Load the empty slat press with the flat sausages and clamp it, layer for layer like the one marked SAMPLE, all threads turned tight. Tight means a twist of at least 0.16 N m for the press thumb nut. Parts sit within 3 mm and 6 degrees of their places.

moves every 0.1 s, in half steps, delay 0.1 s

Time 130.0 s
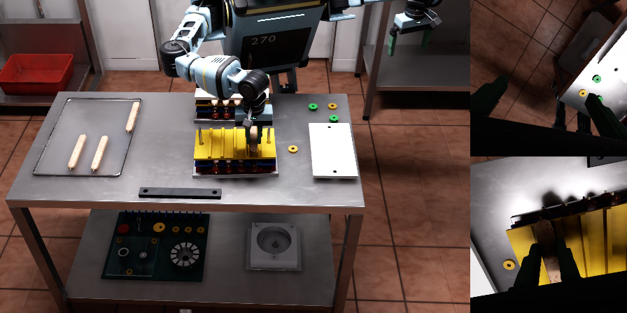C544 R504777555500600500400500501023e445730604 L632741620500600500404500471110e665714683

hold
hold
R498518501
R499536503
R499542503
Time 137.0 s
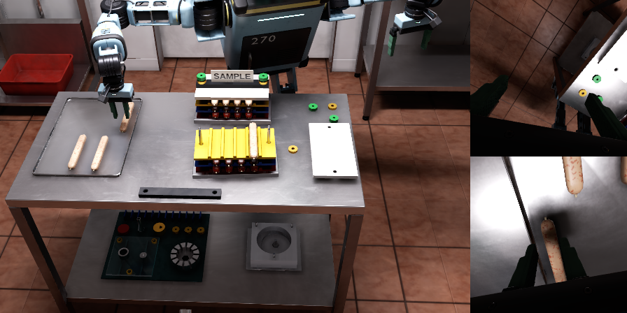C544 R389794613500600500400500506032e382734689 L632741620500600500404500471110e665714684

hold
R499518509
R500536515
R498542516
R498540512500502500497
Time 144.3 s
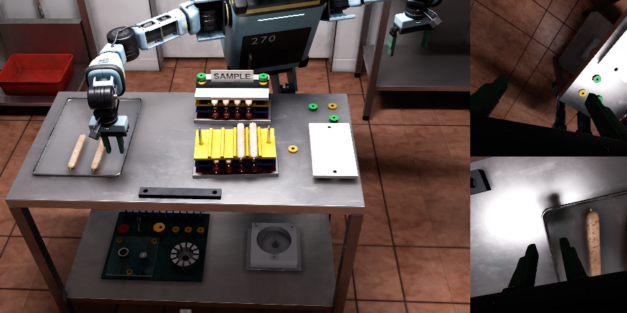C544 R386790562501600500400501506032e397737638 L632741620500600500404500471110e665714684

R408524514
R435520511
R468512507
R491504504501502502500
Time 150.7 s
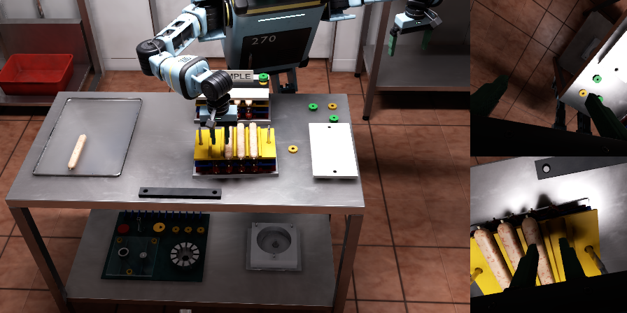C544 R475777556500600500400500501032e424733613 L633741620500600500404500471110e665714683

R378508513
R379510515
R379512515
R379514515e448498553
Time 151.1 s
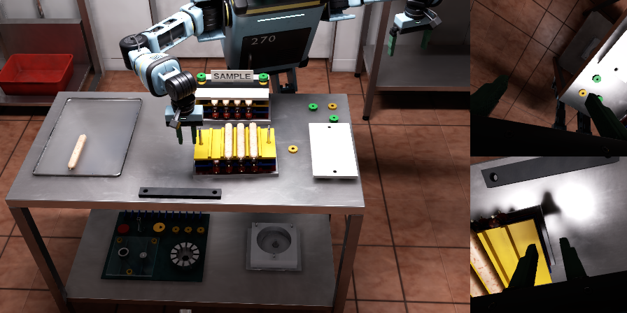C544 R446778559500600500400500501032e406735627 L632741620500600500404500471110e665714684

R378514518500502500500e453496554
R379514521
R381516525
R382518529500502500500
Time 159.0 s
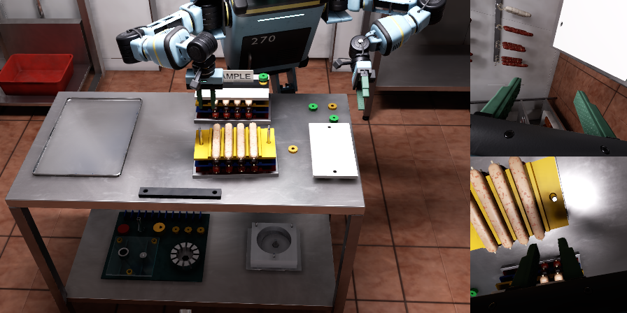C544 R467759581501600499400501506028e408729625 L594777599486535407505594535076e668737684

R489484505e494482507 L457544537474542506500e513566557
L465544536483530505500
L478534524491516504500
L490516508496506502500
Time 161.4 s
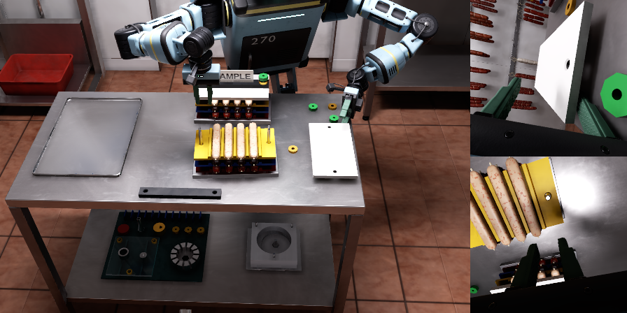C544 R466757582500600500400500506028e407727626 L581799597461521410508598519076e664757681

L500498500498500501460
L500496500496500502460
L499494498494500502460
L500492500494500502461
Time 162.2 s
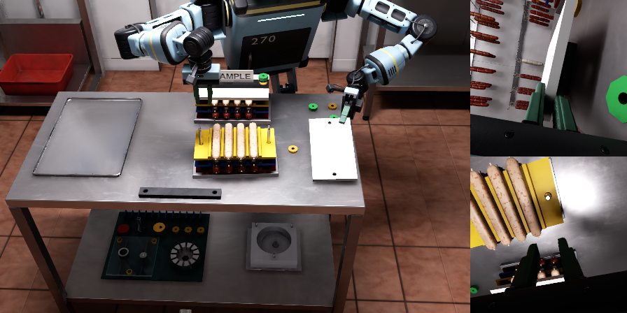C544 R466757582500600500400500506028e407727626 L581797597461515409506599514012e664758682

L500474500483500507500
L500470500482500509500
L500466500481498508500
L501462497485496506500
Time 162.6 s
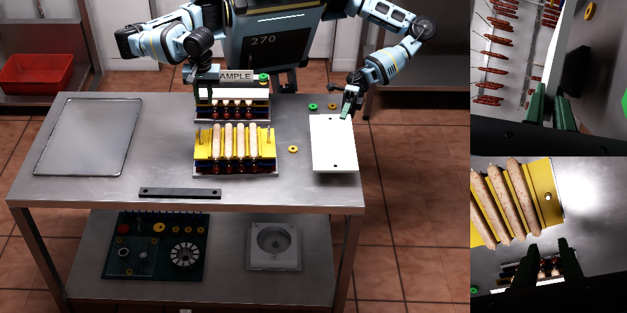C544 R466757582500600500400500506028e407727626 L581791597461503408501600503012e664760684

L511452478491488504500e498486486
L524438453494476502500
L536436434494466502500
L541444425494460502500
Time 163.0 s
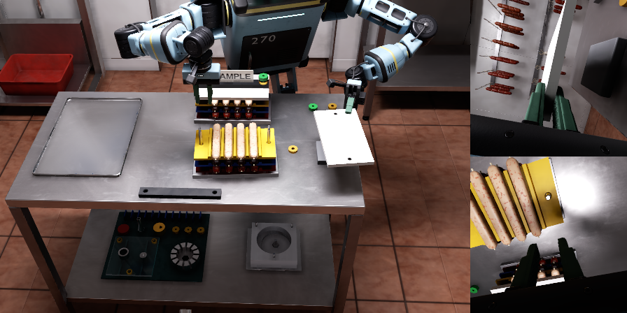C544 R466757582500600500400500506028e407727626 L586780588477501403500600501012e662757678

L547448425496456502500e473492440
L549452430496456502500e469488439
L552454436494456502500
L552454442494456500500
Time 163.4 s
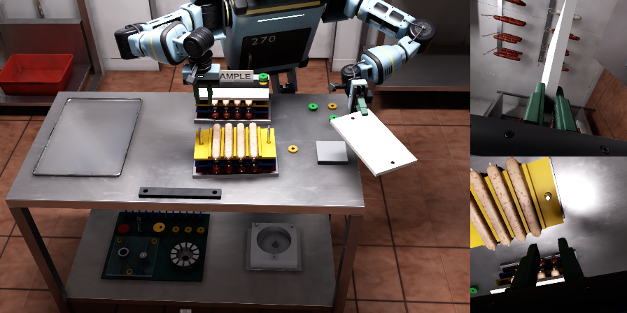C544 R466757582500600500400500506028e407727626 L595772574507501400500600501012e658755668

L551460449496456500500
L549460452496456500500
L549462456496456500500e455490449
L546464460496454500500
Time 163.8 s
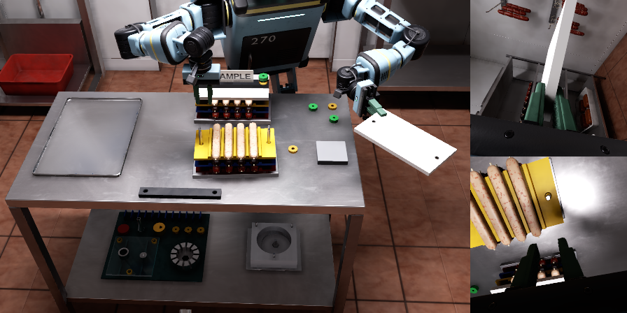C544 R466757582500600500400500506028e407727626 L608763562545501411499600501012e647754654

L544464465496456500500
L541468468497456499500
L539464469497456497500
L534464471497456497500
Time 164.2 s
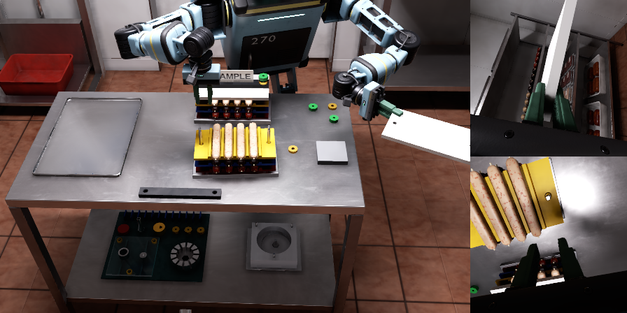C544 R466757582500600500400500506028e407727626 L617756554573502432498600500012e634752643

L532466472497456497500
L527468472498456496500
L522468469498462496500
L517472472498468496500
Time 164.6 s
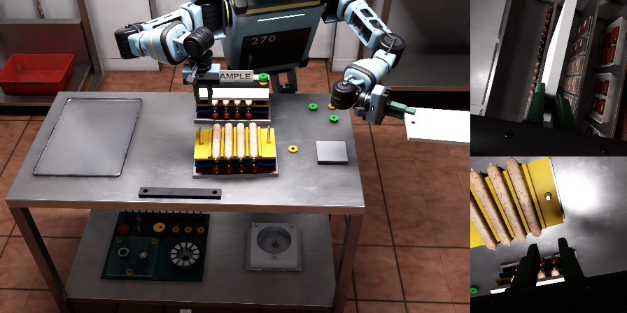C544 R466757582500600500400500506028e407727626 L624749548591502459498600500012e617748634

L510482483498482496500
L502492495
hold
hold
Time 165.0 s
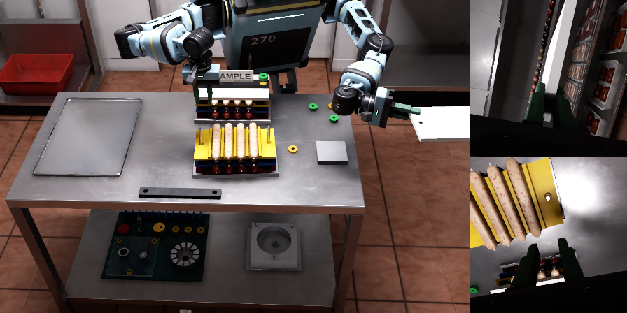C544 R466757582500600500400500506028e407727626 L625747546594502467498600500012e610746632

L500498500500500494500
hold
L500498500498500494500 B500499500
L500496500 B499497500
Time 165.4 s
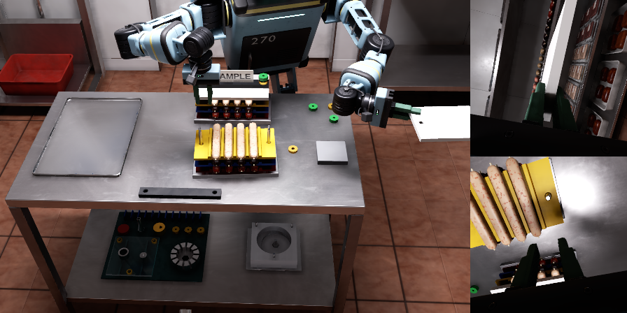C544 R466757582500600500400500506028e407727626 L625747546594501467499600500012e610746632

B498495500
B497493500
B495491500
B494488500
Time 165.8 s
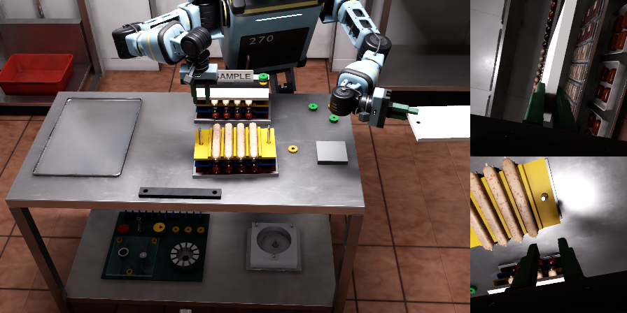C544 R463757582500600500400500506028e404727627 L622747546594501467499600500012e607746632

B493486499
B493484499
B492482500
B490479500
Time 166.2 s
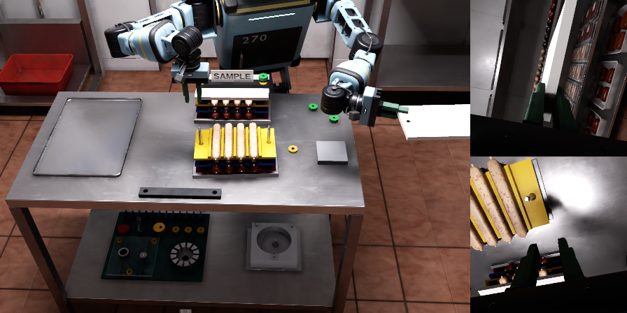C544 R455757584500600500400500506028e397727628 L614747548594501467499600500012e600746634

B489477500
B488475499
B488474499
B487472500
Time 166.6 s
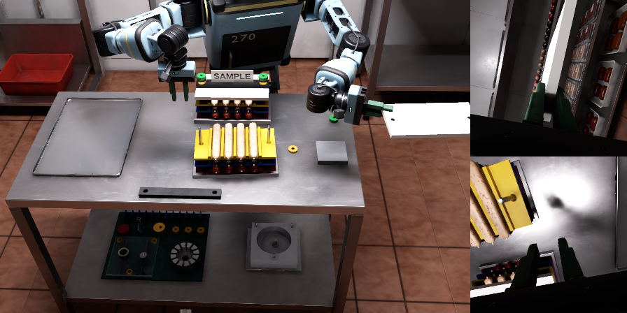C544 R443757587500600500400500506028e385727631 L603747550594501466499600500012e588746636

B486470500
B485468499
B484466499
B484465500
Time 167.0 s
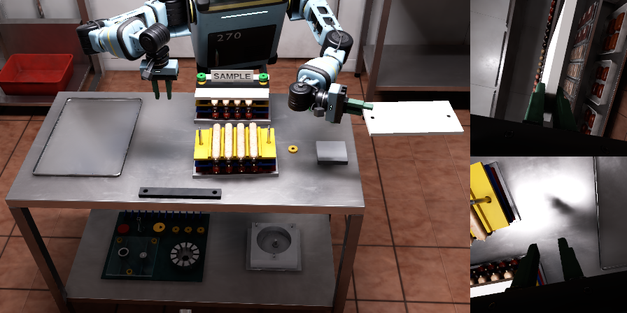C544 R429757590500600500400500506028e370727635 L588747554594501466499600500012e573746640

B484464500
B483463499
B482462499
B482462499
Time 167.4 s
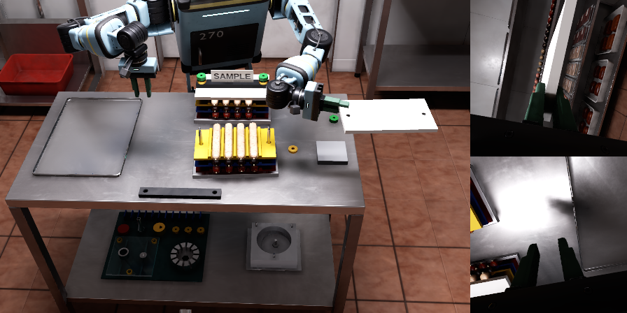C544 R411757594500600500400500507028e353727639 L570747557594501466499600500012e556746643

B482461499
B481461499
B481460500
B481460500
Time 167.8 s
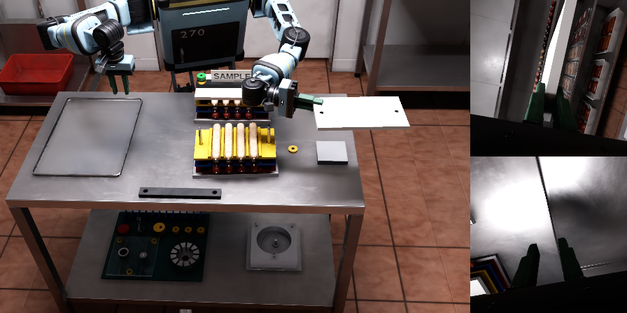C544 R395757598500600500400500507028e339727643 L554747561594501466499600500012e542746646

B481459499
B481459499
B481460499
B482460499
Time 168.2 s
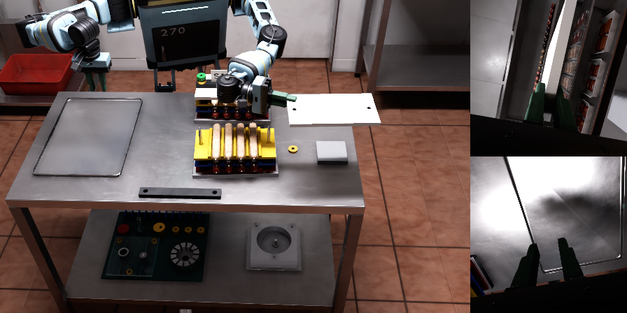C544 R376757603500600500400500507028e320727647 L535747565594501466499600500012e523746651

B482461499
B482461500
B482461500
B482462499
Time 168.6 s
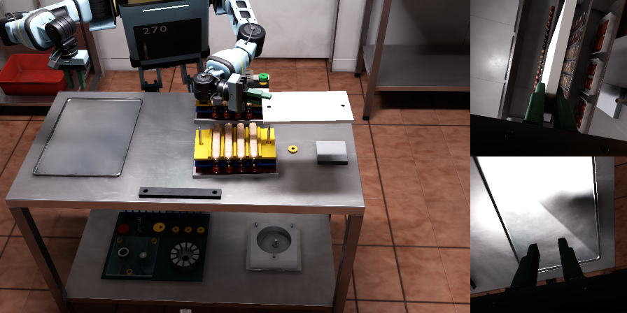C544 R355757608500600500400500507028e297727653 L514747570594501466499600500012e500746656

B483464499
B483465499
B484466500
B485467500
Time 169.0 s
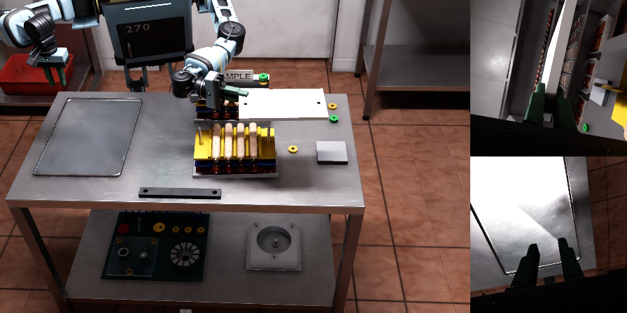C544 R340757612500600500400500507028e284727656 L499747573594501465499600500012e487746659

B486469500
B486471499
B487473499
B488474499
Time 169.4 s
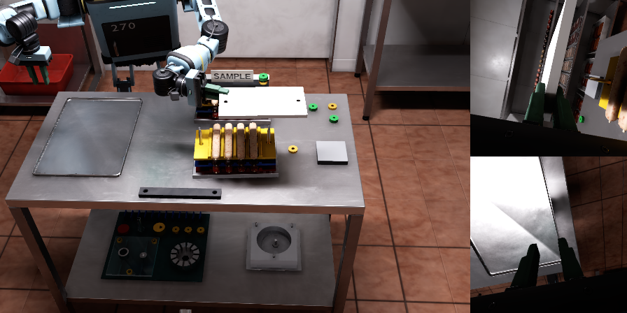C544 R324757616500600500400500508028e267727661 L483747577594501465499600500012e470746663

B489476500
B490478500
B491480500
B491482499
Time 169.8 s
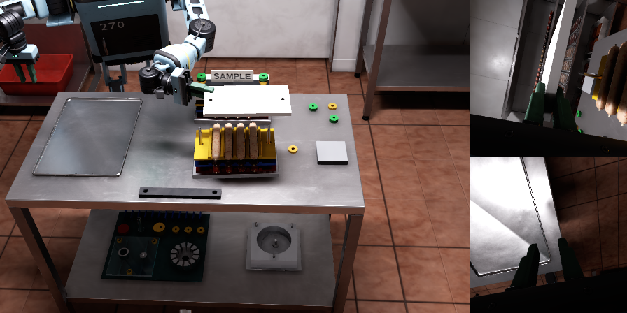C544 R314757618500600500400500508028e256727663 L472747580594501465499600500012e459746666

B492484500
B494487500
B495489500
L502498499500500496500 B496492500
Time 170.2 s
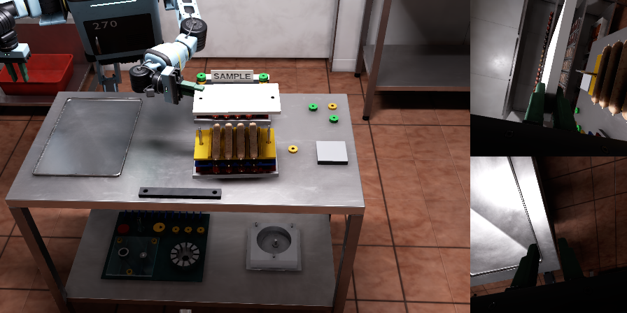C544 R307757620500600500400501508028e250727665 L466747581594501465499600500012e453746667

B497494500
B499496500
hold
hold
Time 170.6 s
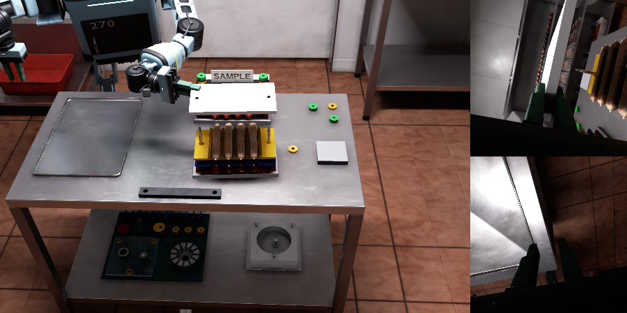C544 R305757620500600500400501508028e248727666 L464747582594500465500600500012e451746668

hold
hold
hold
L498498501
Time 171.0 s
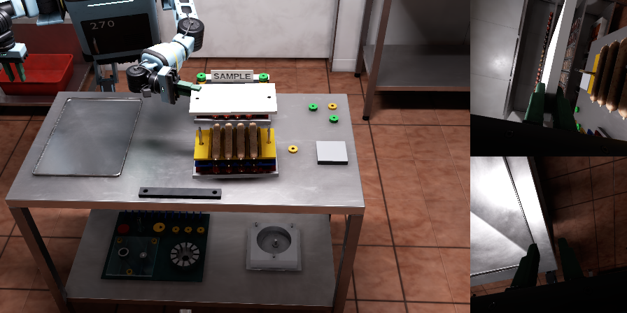C544 R305757620500600500400500508028e248727665 L464747582594500465500600500012e451746668

hold
hold
hold
L503518497
L507542491
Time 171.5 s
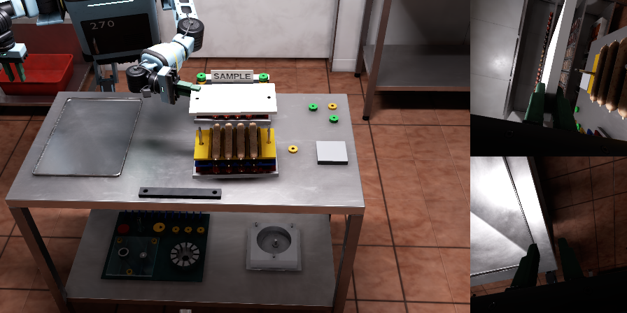C544 R305757620500600500400500508028e248727665 L464747582594500465500600500012e451746668

L509564485
L510566483498498496500
L512558487
L507540491
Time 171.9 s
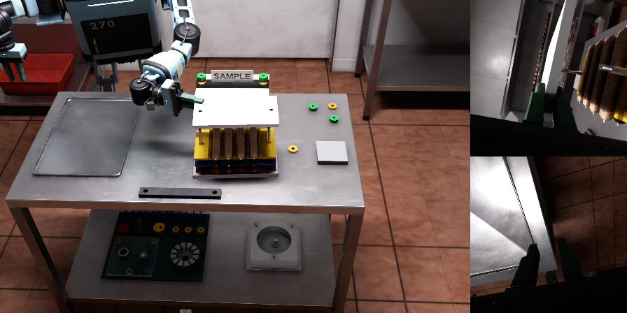C544 R305757620500600500400500508028e248727665 L466761578594500466500600500012e444753667

L503520497
hold
L500496500
hold
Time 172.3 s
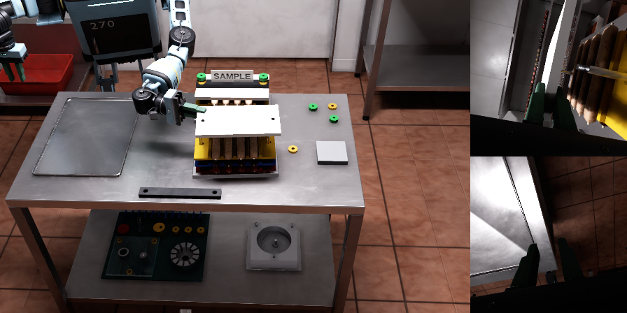C544 R305757620500600500400500508028e248727665 L467766577594500466500600500012e442754667

hold
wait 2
L499496503
L497494503
hold
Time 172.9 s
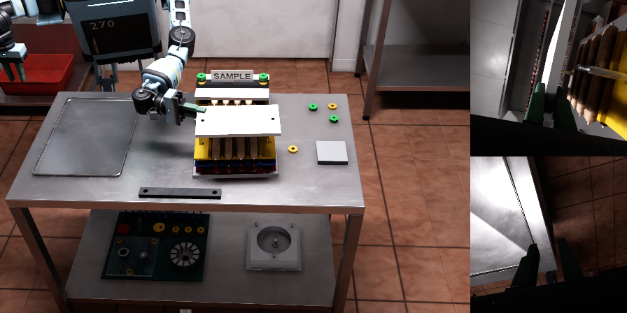C544 R305757620500600500400500508028e248727665 L467765577594500466500600500012e442754667

hold
hold
L492510501498502494500
L484522502
L486530502498502494500
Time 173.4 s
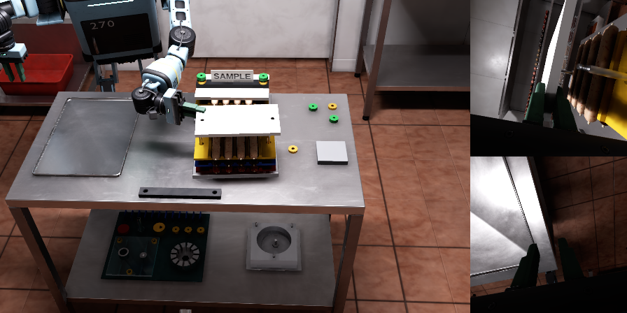C544 R305757620500600500400500508028e248727665 L466767578594499465501600500012e441756668

L494526500
L501526502
L500526500
L498534501
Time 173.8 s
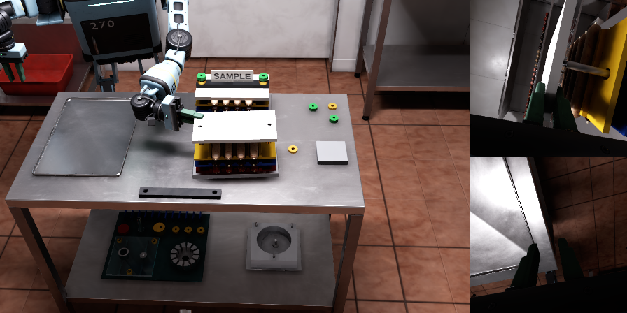C544 R305757620500600500400500508028e248727665 L465773578594499465501600499012e438759668

L499540503
L501540502
L501530502
L501514502
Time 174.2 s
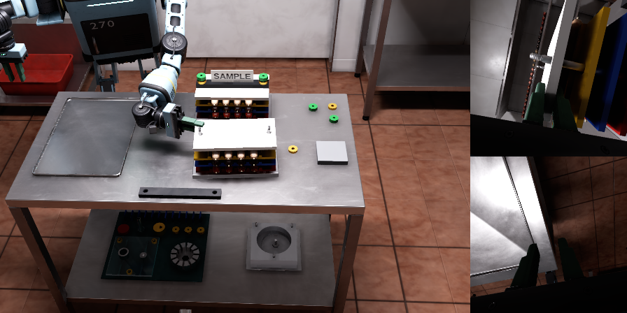C544 R305757620500600500400500508028e248727665 L465782578593498464501600499012e432762669

L500502500500500500510
L500502500501500502509
hold
hold
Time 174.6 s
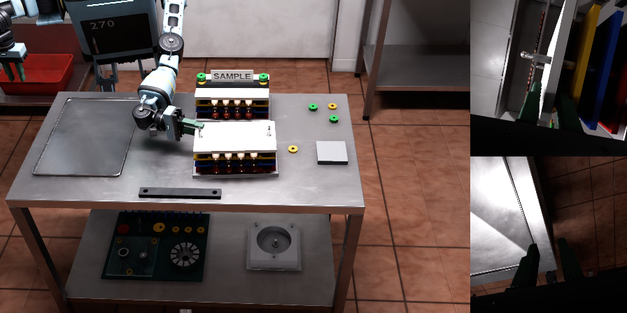C544 R305757620500600500400500508028e248727665 L465783578593499464501600500021e431762669

L495500504
L472500511
L447502519501500502500
L431502522504506509500
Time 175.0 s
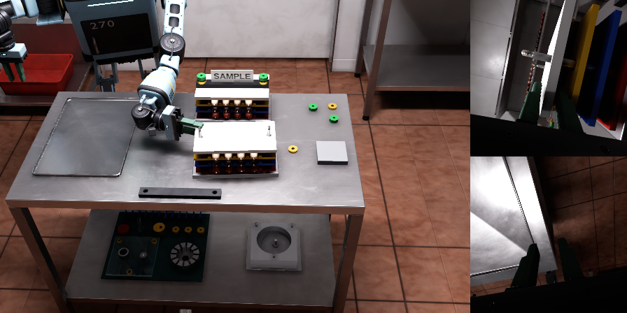C544 R305757620500600500400500508028e248727665 L461783579593499464501600500021e433763669

L431502522507512517500e543502504
L429506516513520527525e549498504
L422514504524534544500e554498506
L415520494536544557500e552498507
